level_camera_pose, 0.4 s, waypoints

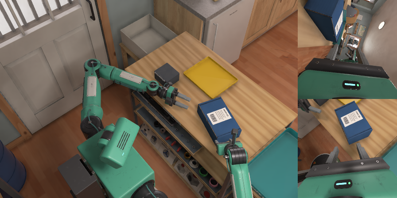R 303 1360 696, -6 71 70, 100 0 9, 60. L 144 1382 948, 89 9 -45, 13 -99 5, 60. Base. Camera 2404, -4 81 58, 100 5 0
R576840424494571570600500509060 L536846487589509455513401505060 B500500500

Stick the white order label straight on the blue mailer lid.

done
